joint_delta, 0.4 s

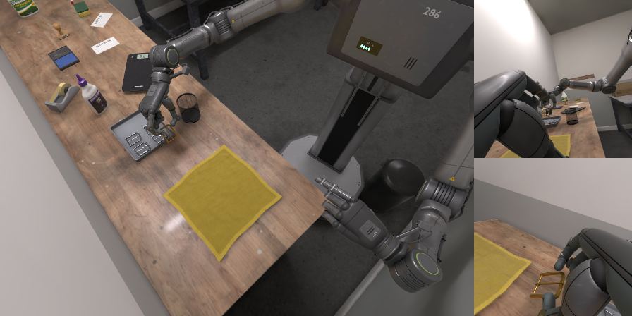R joints 13 53 96 74 -51 6, 662 -465 131, 22 42 -88, 96 7 27, 26, tips 20 25 129, 20 84 130, 8 54 74, -12 51 67, -26 50 61. L joints 28 16 90 107 -91 -40, 547 89 192, -36 -74 -57, -22 66 -72, 83, tips 18 13 147, 18 -124 148, 7 -52 88, -12 -48 79, -26 -46 71. Torso joints 846. Camera 896 51 846, -37 -31 -88, -62 78 -2

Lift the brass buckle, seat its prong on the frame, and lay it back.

R546531361428436511485t501523491i504477489m500500500r500500500l501500500 L500500499500499500501t500500500i501500500m500500501r501500500l500500500
